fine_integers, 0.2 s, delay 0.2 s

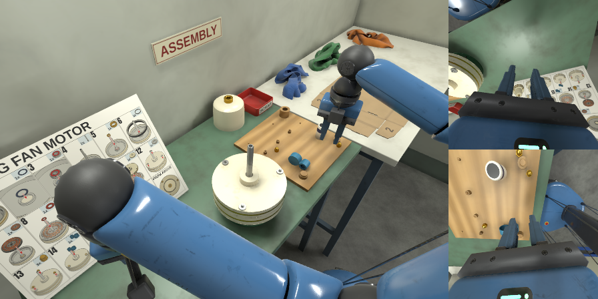R 380 -223 109, 0 0 -100, -97 -24 0, 27. L 440 340 176, 13 -7 -99, 50 87 0, 34. Base. Camera 198 372 618, 51 -49 -71, -72 -70 -3
37998,-22322,10851,-24666,19405,33,2674,44002,33973,17635,7748,28963,-580,3379,0,0,0

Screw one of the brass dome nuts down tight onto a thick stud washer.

37340,-27783,8341,-27317,15458,-33,2674,44009,33990,17645,7749,28966,-576,3378,13,10,1
